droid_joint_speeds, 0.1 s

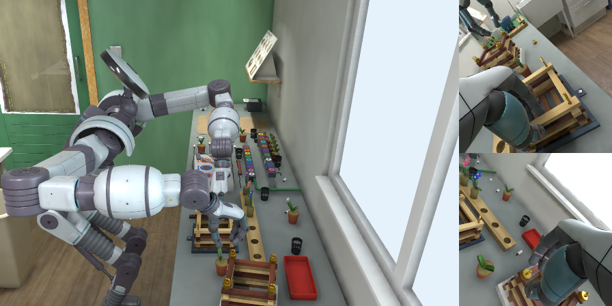R joints 82 106 -46 106 116 -56 -26, 564 -615 220, 1 0 -100, 90 43 1, 30, tips 21 33 153, 34 83 154, 9 83 154. L joints 135 14 -104 111 91 -38 8, 541 -257 100, 1 -2 -100, -1 100 -2, 13, tips 21 -40 153, 34 -73 154, 10 -73 154. Torso joints 335. Base. Camera 507 -1596 976, 5 91 -42, 100 -4 3

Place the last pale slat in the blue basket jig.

[0.00, 0.01, 0.00, 0.01, 0.00, 0.00, 0.00, 0.75, 0.000, 0.000, 0.000, 0.000, 0.000, 0.000, 0.000, 0.000, 0.000, 0.02, 0.01, 0.02, 0.02, 0.01, -0.01, 0.01, 0.89, 0.000, 0.000, 0.000, 0.000, 0.000, 0.000, 0.002, -0.010, 0.002, 0.000, 0.000, 0.000, 0.00]
